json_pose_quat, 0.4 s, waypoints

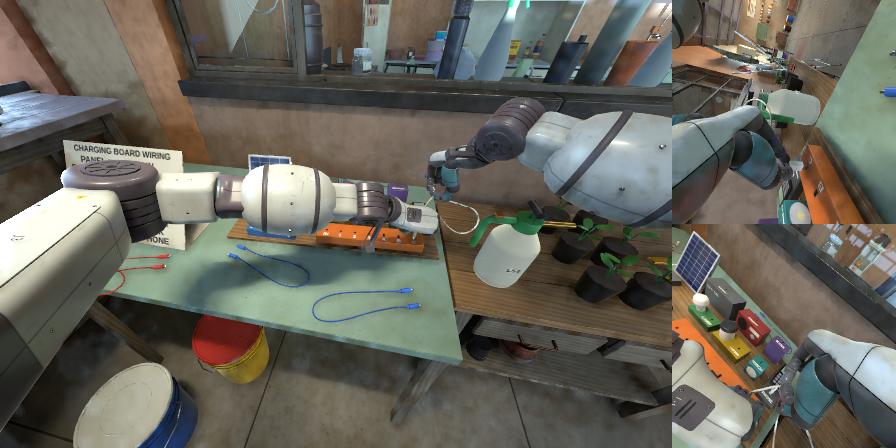R 817 -182 190, 0 -1 -100, 95 30 0, 0, tips 24 48 134, 28 64 136, 9 56 80. L 793 -150 93, 66 -18 -73, 8 98 -17, 0, tips 21 -46 153, 25 -68 155, 9 -55 83. Base. Camera 233 12 573, 75 10 -66, 14 -99 0
{"right": {"position": [0.817, -0.182, 0.190], "rotation": [0.003, 0.592, 0.806, -0.001], "gripper": 0.000, "thumb": [0.024, 0.048, 0.134], "index": [0.028, 0.064, 0.136], "middle": [0.009, 0.056, 0.080]}, "left": {"position": [0.793, -0.150, 0.093], "rotation": [0.355, 0.008, 0.930, -0.092], "gripper": 0.000, "thumb": [0.021, -0.046, 0.153], "index": [0.025, -0.068, 0.155], "middle": [0.009, -0.055, 0.083]}, "base": [0.000, 0.000, 0.000]}

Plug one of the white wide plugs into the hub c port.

{"right": {"position": [0.816, -0.182, 0.190], "thumb": [0.024, 0.053, 0.132], "index": [0.029, 0.059, 0.133], "middle": [0.009, 0.055, 0.080]}, "left": {"position": [0.795, -0.151, 0.087], "thumb": [0.022, -0.050, 0.152], "index": [0.026, -0.064, 0.154]}}
